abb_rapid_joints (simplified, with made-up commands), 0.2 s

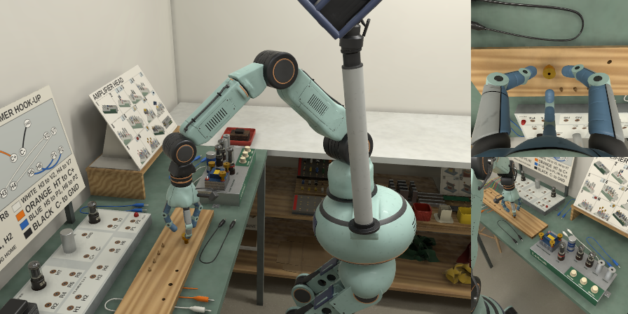R joints -43 31 89 -8 53 -19, 385 375 930, 0 1 -100, 41 91 1, 47, tips 0 -32 146, 28 15 146, -27 16 146. Torso joints 241. Base. Camera -87 1375 1668, 27 -86 -42, -96 -29 -1
MoveAbsJ [-43.2,31.0,88.6,-7.6,53.5,-18.6], v10, fine, tool0;
g_MoveTo 46.8;
Set_thumb [0.0,-31.8,146.5];
Set_index [27.5,15.2,146.4];
Set_middle [-26.6,15.9,146.4];
Set_torso [240.8];
Set_base [0.0,0.0,0.0];

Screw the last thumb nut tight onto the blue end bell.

MoveAbsJ [-43.2,31.5,89.2,-7.7,52.3,-18.4], v20, fine, tool0;
g_MoveTo 38.0;
Set_thumb [0.0,-26.8,146.5];
Set_index [23.5,13.2,146.4];
Set_middle [-22.6,12.9,146.4];
Set_base [-0.1,-0.1,0.0];
